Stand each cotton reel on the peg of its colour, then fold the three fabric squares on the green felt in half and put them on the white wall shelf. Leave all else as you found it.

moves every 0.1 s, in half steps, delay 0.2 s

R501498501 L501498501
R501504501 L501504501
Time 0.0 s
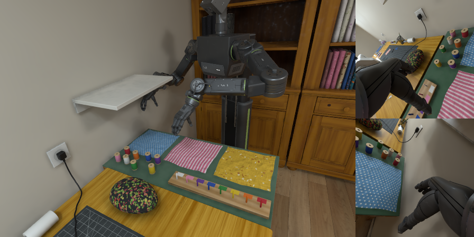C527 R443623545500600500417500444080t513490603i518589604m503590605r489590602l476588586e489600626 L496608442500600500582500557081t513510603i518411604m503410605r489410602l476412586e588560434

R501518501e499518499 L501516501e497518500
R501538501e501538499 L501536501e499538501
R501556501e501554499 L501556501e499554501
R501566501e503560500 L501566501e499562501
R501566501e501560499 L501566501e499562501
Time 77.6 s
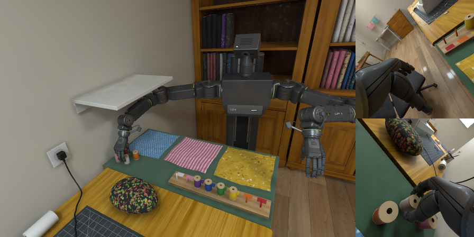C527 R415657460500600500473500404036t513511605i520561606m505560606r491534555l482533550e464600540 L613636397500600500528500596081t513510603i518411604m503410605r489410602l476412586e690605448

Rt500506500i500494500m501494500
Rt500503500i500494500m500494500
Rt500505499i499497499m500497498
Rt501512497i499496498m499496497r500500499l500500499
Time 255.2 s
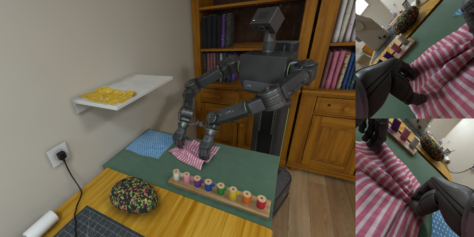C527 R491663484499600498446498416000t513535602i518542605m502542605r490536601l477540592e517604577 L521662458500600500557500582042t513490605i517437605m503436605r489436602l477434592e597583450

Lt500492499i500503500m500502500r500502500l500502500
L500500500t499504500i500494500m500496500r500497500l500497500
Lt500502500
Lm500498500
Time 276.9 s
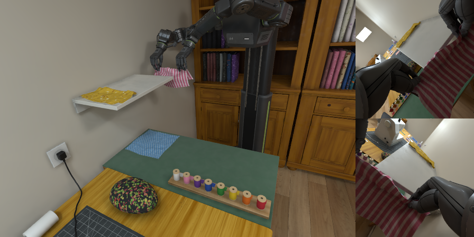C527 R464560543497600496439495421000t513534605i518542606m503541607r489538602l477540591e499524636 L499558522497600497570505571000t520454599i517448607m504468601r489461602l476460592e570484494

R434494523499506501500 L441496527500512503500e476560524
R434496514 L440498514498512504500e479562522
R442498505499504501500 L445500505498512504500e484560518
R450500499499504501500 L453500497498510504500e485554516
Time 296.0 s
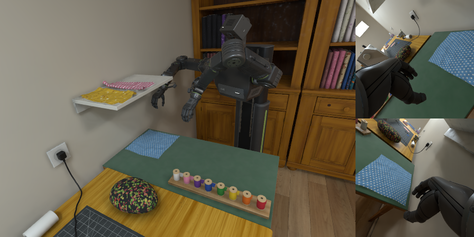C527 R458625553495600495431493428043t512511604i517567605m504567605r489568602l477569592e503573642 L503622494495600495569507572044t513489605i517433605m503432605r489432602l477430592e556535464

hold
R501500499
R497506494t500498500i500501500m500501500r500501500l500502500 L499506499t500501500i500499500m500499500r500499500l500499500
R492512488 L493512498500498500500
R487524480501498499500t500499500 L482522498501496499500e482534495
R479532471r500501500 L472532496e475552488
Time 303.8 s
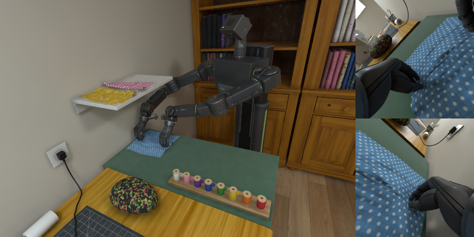C527 R427663515500600499439500421003t513534604i518550605m503550605r489548603l476550592e481603595 L466663494500600501554499584012t513469605i518444606m503446605r489447602l477446592e543599478

R504484499499500501500t500487500i500507501m500510500r501509499l501511499 L504486499499500501500t500508500i500496500r500491500
Rt500497500i501499502m500504501 Lt500502500
R503496500
Rm500499500r500501500
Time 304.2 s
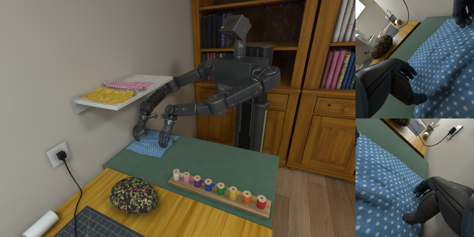C527 R427661515500600500439500421052t513507604i517573604m504571605r490567603l476570592e481602595 L466661494500600501554499584049t513492604i518429605m503431605r489431602l476430592e543598477

hold
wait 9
R504496502t500499500i500501500m500501500r500501500l500501500 L506494503t500501500i500499500m500498500r500499500l500498500
R506496503 L508492509e496488501
R504498504 L509494510r500499500l501499500e494488503
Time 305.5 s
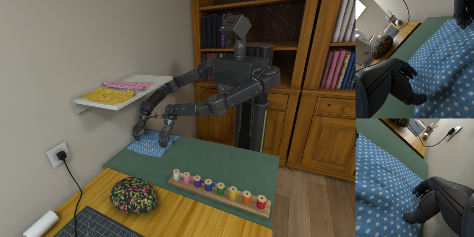C527 R427661515500600499439499421048t513509604i518570605m504570605r490570602l477572591e481602596 L466661494500600500554500584048t513491604i518430605m503431605r489430602l476428591e543598477

R504504504i500501500 L509500510i500499500
R504508502 L507508507
R504512502 L504514504
R504512499 L504516502
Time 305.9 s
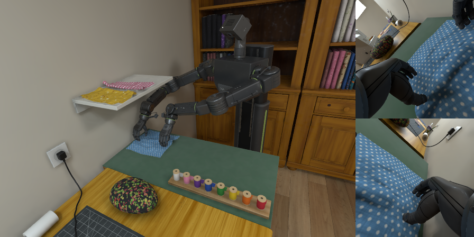C527 R427661516500600499439499421050t513508604i518571605m504571605r490571602l477573591e481602596 L467661496500600500554500584051t513492604i518429605m503429605r489429602l477427591e543596477

R503512500 L503516500
R503510500 L503512500e505520509
R503508500 L503510500e505522509
hold
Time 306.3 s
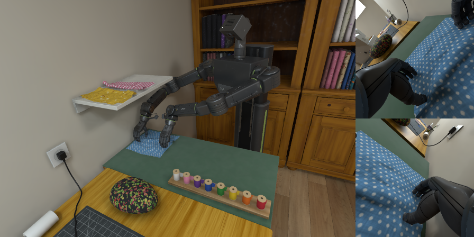C527 R428663516500600499439499421050t513508604i518571605m504571605r490571602l477573591e482603596 L467663496500600500554500584051t513492604i518429605m503429605r489429602l477427591e543597478

hold
hold
hold
Rt500499501 L503506497500500500500
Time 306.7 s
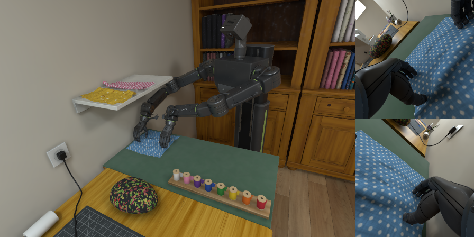C527 R428664516500600499439499421050t513508604i518571605m504571605r490571602l477573591e482604595 L467664496500600500554500584051t513492604i518429605m503428605r489429602l477427591e543600479

Rm500501501
Lt499501500
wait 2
Rt500503500i500495500m500495500r500495500l500494500 Lt499495500i500505500m500505500r500505500l500506500
R504508502
Ri500495500r500495500l500494500 L503506500r500505500l500506500
Ri500495500m500495500r500495500l500494500 L503506500500500500500m500505500r500505500l499506500
Ri500495500m500495500r500495500l500494500 Li500505500r500505500l500506500
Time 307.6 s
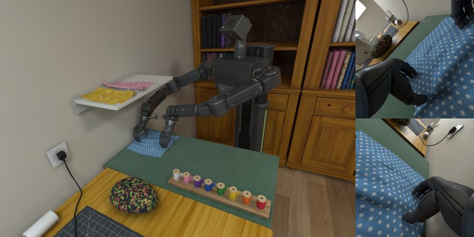C527 R428663515500600499439499421048t513508605i518568605m503570605r490568602l477568592e482604595 L467664496500600500554501584050t513492604i518430605m504430605r489432602l477432591e543600478

Rt500499500i500495500r500495500l500494500 Lt500499500m500505500r500505500l500506500
Ri500495500m500499500r500495500l500494500 Li500505500m500505500r500505500l500506500
Ri500495500r500494500l500495500 Lm500505500r500505500l500505500
Ri500495500r500495500l500495500 Lm500505500r500505500l500505500
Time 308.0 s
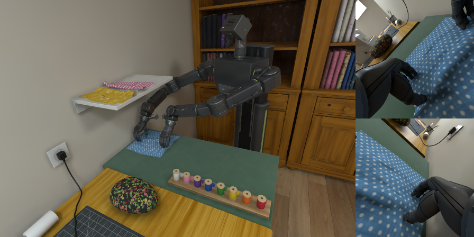C527 R428663515500600499439499421045t512508605i518562605m503569606r490562602l477561592e482604595 L467664496500600499554501584048t513492604i518431606m504433605r489438602l477438591e543600479

Ri500494500r500494500l500495500 Li500505500m500505500r500505500l500505500
R503508503r500494500l500495500 Lm500501500r500505500l500505500
Rt500502500i500497500r500502500l500502500 Li500505500r500505500l500504500
Rt501518498i499489497m500495499r500503500l501505500 Li499505500r500505500l500505500
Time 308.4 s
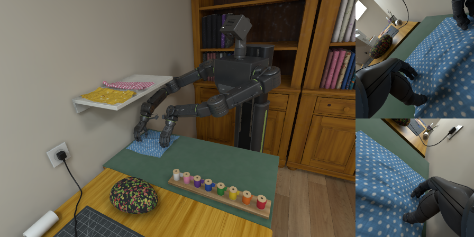C527 R428663515500600499439499421043t512508605i518559606m503569606r490556602l476555592e482604595 L467664496499600499554501584047t513493604i518433606m504434605r489444602l477445591e543600479

Rt503534492i499481494m500490498 Lr500505500l500504500
Rt505544483i499473489m500485496r500499500l501500500 Lt500497500i500501499r500503500
Rt504541482i499479491m500487496r500495500l500496500 Lt501481498i499510498m500505499r500489500l500487500
Rt503524487i500484493m501487497r500492500l500492500 Lt502466492i499518496m500509498
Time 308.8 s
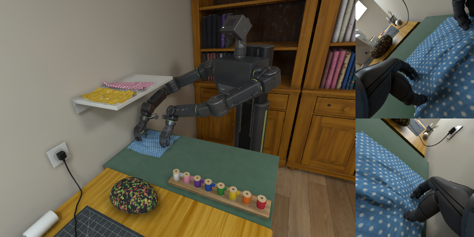C527 R428664516500600499439499421016t513525603i517545603m503562604r490556602l477558592e482604596 L467664496499600499554501584047t513492604i518432606m504434605r489451602l477451591e543600479

Rt503523488m501492499r500492500 Lt504455484i499523494m500513497r500491500l500490500
Rt503524487i499480492m500494500r500492499l500494500 Lt504460483i500519495m500513497r500501500l501501500
Rt503526486i499478491m500495500r500494499l500495500 Lt503479489i500514495m500513497r500507500l500507500
Rt504527484i499477490m500495499r500495500l500495500 Lt502485492i500515495m500511498r500509500l500508500
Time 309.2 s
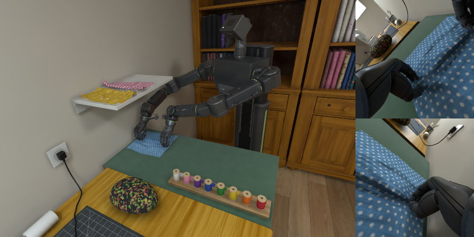C527 R428664516500600499439499421001t514534600i517544603m504550601r489550603l477551592e482604596 L467664496500600499554501584008t514465599i517449602m504441604r489440602l477439592e543600479

R503506500t504529483i498476489m500493499r500495500l500495500 Lt502486493i499517494m500508499r500508500l500507500
Rt504530482i498475487m500493498r500495500l500495500 Lt502485492i499518493m501508498l500505500
Rt504531481i497475486m500493498l500496500 Lt503484490i500520492m501507498r500505500l500505500
Rt504533480i497474485m501493497r500496500l500496500 Lt504483490i502521492m501507498r500504500l500504500
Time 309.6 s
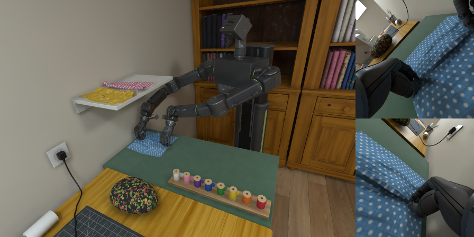C527 R428663516500600499439499421000t514532602i517543605m504547602r489543602l477545592e482604596 L467664496500600499554501584000t514457597i517449604m503453602r489449602l477447592e543600479

Lt504482489r500504500l500504500
Ri496474485 Lt503481488i502522491m500508497r500503500l500503500
Rm500493497 Lt502481488i500523490r500503500l500503500
Rt504534480 Lt502480487i499524489m500504499r500503500l501503500
